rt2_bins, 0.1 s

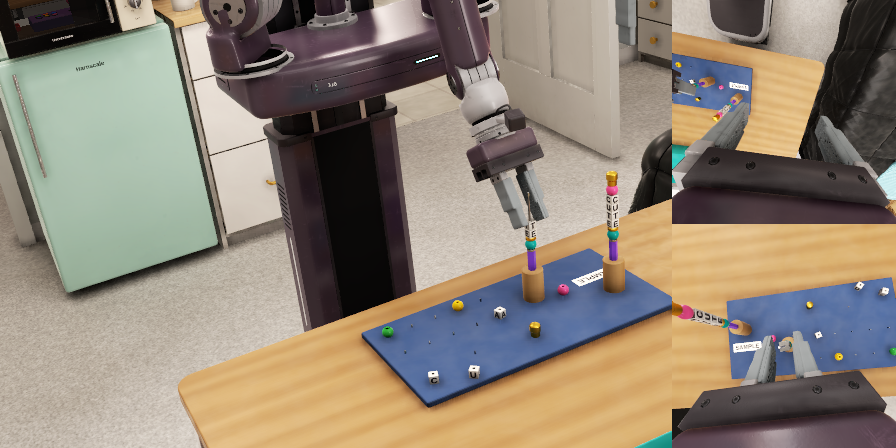R 409 80 148, 52 3 -86, 6 -100 0, 27. L 343 364 350, 0 0 -100, 0 100 0, 94. Base. Camera 1473 -590 778, -85 30 -43, 39 91 -15

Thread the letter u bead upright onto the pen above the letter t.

0 125 127 129 128 128 128 183 128 128 128 128 128 128 0 128 128 128
